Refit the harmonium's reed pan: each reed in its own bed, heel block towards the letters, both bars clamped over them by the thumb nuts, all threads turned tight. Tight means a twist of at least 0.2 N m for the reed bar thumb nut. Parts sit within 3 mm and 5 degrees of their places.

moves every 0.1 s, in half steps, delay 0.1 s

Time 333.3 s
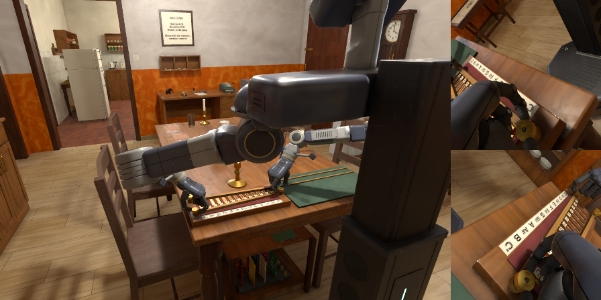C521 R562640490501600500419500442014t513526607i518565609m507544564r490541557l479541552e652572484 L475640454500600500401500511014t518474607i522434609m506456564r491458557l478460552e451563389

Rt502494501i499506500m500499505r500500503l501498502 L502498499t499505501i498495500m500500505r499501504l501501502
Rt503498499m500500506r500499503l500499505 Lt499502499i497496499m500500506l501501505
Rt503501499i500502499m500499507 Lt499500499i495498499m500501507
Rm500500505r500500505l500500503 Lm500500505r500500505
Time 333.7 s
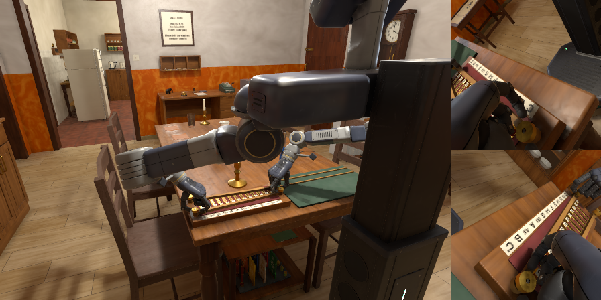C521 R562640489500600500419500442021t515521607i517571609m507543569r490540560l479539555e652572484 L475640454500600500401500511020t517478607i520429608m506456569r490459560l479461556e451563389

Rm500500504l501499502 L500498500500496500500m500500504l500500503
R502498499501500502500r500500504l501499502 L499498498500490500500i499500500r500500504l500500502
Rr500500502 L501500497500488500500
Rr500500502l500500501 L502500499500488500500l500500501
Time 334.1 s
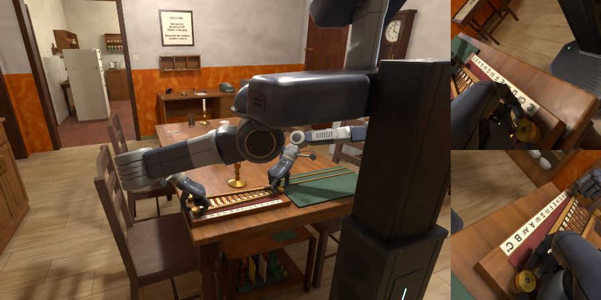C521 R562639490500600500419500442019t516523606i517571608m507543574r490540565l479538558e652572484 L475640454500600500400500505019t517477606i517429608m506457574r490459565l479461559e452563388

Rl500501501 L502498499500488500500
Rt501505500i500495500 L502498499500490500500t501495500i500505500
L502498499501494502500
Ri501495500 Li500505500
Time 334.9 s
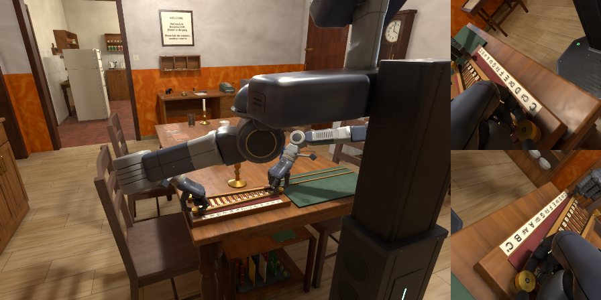C521 R562639489500600500419500442014t517524607i518563608m507543574r490540566l479539559e652572484 L475639454500600500400500498014t517475607i518436608m506457574r490459566l478461560e452563385

Rt501511496i501492495m500500497r500500497l500500498 Lt501487495i502511493m500500497r500500497l501500497
Rt502517494i503487492l501500497 Lt502483493i503515491
Ri503485491m500500497r500500497 Lm500500497r500500497
R502500499500504500500t502516494i503483491m500500497r500500497l501501497 L501498497500504500500t502484493i503517491m500500497r500500497l501500497
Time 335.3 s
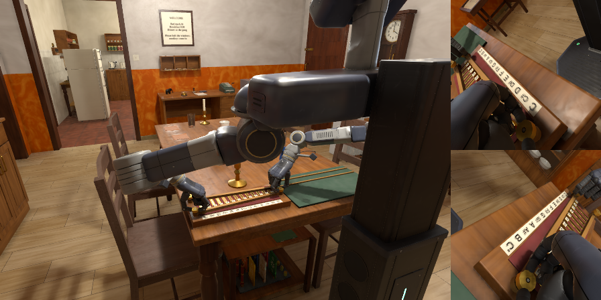C521 R562639490500600500419500442011t517528606i518564608m507543571r490540563l479539557e652572483 L475640454500600500400500498011t517472606i518436607m506457571r490459563l479461557e452564385

R502500499500522500500t502516493i503482490m500500497r500500497 L501498497500524500500m500500497e498492526
R502500499500542500500m500500497r500500497l500500498 L503498498500542500500m500500497r500500497
R502500499500550500500m500500497r500500497l500500498e532496484 L503500496500548500500m500500497r500500497l500500498
R503500498500544500500t502511495i499486493r500500498 L504500495500546500500t498489496i502513494m500500498r500500498
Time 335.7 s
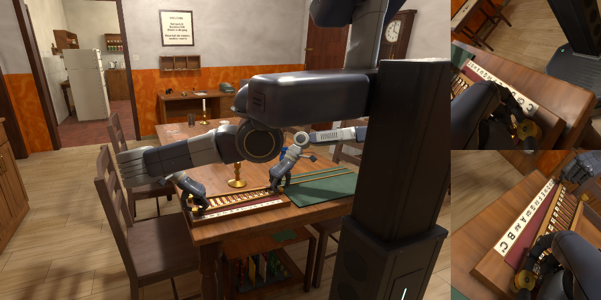C521 R562639490500600500406500465010t515528607i522563608m507543567r490540560l479540554e658572481 L475639454500600500403500523010t521472606i518436608m506456567r490460559l479461554e452562393

R501500497500528500500t502503499i498495498m500500501r500500501l500501500 L502500495500528500500t498497499i501504499m500500501r500500501l500500501
Rt503499500i499501500l500500501 L502500495500512500500t498501500i500499500m500500502
Rt503497501i501502500 Lt498502500i500498500
R501502497t502495500i500504500 Lt498504501i500496499
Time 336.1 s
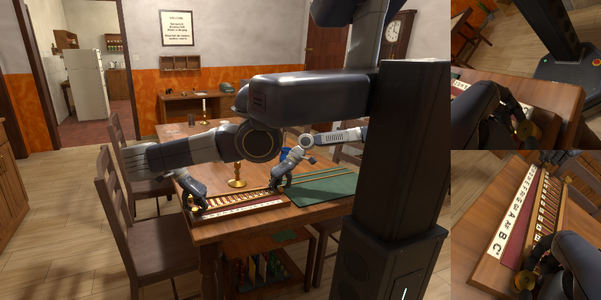C521 R562639490500600500403500477012t514527607i520565609m507543568r490540561l478540554e660571480 L475639454500600500407500536012t520473607i517435608m506456568r490460560l479461555e452562396

Rt501494501i499505500m500500501l501500501 L502500499500500500500t498505500i499495499m500500501
Rt501495499i498505499m500500503r500500502l501499502 Lt498505500i499495500m500500503r500500502l500500502
R502498499t501499499m500500504l501499504 Lt498501499m500500504l500500503
Ri498502499m500500504r500500502l500499504 Li500499500m500500504
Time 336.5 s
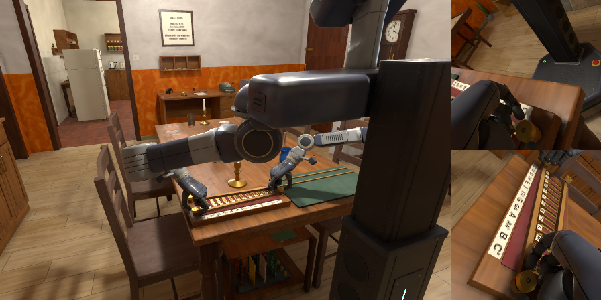C521 R562640490500600500403500477020t516521607i518570608m507543571r490540562l479539556e660572480 L475640454500600500407500536020t518478607i517429608m506457571r490460562l479461556e452562396

Rt501502500r500500502l500500502 Lm500500503r500500502
Rt501500500m500500502r500500502l500500502 Lt499500500l500500502
R502492499r500500502 L502492499500498500500m500500501r500500502
R500482500501498502500r500500502 L502480499500496500500i500499500m500500501r500500502
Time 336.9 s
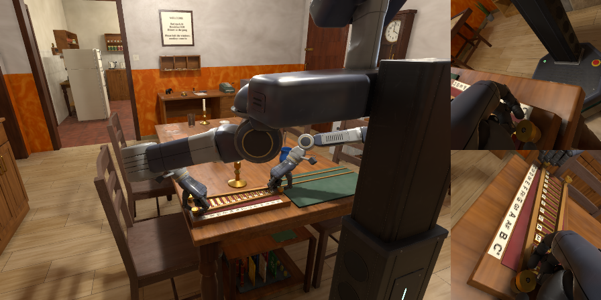C521 R562639490500600500403500477020t517523607i517571607m507543574r490540565l479539559e660571480 L475639454500600500407500536019t517477606i517429608m506457574r490460564l479461559e452562396

R499474503500484500500e491486512 L498472505500484500500t500501500e495484491
R499472510500466500500e475486521 L494472515500466500500e495486482
R494478517500448500500e456494527 L491478521500444500500e497496470
R489490522500430500500e430498534 L489490529500426500500e499506457
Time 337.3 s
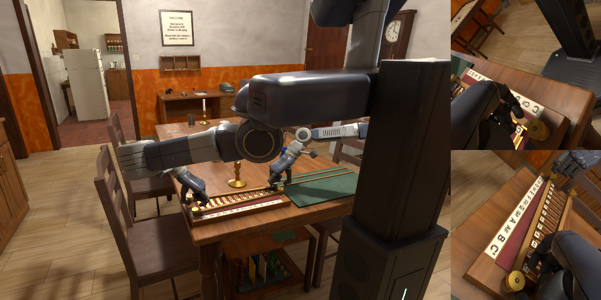C521 R561634492500600500411500454020t517522606i517571607m507543574r490540566l479539560e655569484 L474634457500600500401500510020t517478606i517428608m506457574r491460565l479461559e451559391

R489496525500420500500e411494538 L488498532500418500500e500512454
R490498526500416500500e400488538 L488498532500416500500e502510451
R490500524500420500500e397484530 L486498533503414501500e503504452
R493502520500426500500e402484521 L487498535503414501500e502494458
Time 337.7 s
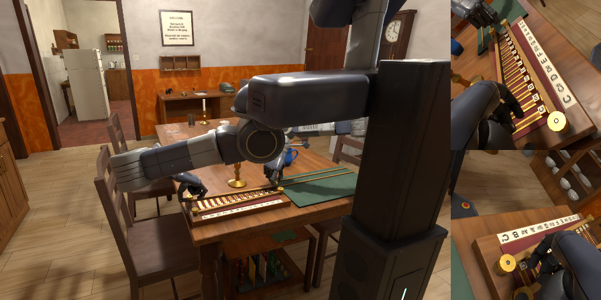C521 R559634498500600500455500411020t517522606i517571607m507543574r490540566l479539560e634567491 L470633465500600499415500448020t517478607i517428608m506457574r491460565l479461559e451561381

R495504516500444500500e422488512 L489498534501414502500e501484470
R499508510500466500500e447494504 L489498534501414502500e493462488
R503508505502482499500 L491498530501424502500e488438511
L494500522501442502500e489434529
